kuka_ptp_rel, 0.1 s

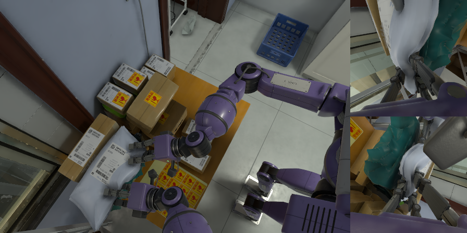R joints 101 25 -64 96 -158 66 -26, 677 262 305, 75 47 -47, 40 25 88, 11. L joints -20 129 25 116 -156 51 29, 672 414 303, 82 33 -46, -43 -16 -89, 17. Torso joints 412. Camera 455 351 1172, 18 -31 -93, -86 -51 0

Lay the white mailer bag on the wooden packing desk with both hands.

R: PTP_REL {A1 -0.92, A2 -0.36, A3 0.29, A4 -0.64, A5 0.12, A6 -0.44, A7 -0.49}
R: GRIP(6.1)
L: PTP_REL {A1 -1.94, A2 0.73, A3 0.80, A4 -0.80, A5 0.08, A6 -0.50, A7 0.37}
L: GRIP(9.1)
SET_torso({t1 9.3})
